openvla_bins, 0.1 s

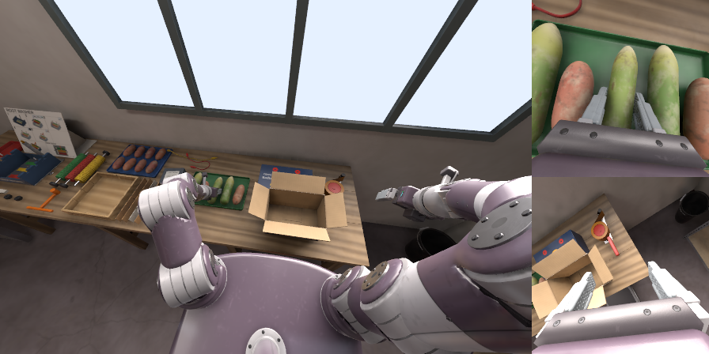R 404 84 544, 14 19 97, 88 43 -21, 94. L -297 80 1040, 10 3 99, 99 14 -10, 47. Base. Head 8 53. Camera 906, 0 -61 -80

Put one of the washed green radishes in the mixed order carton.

128 128 128 128 128 128 255 128 121 120 128 128 128 100 128 128 128 128 128
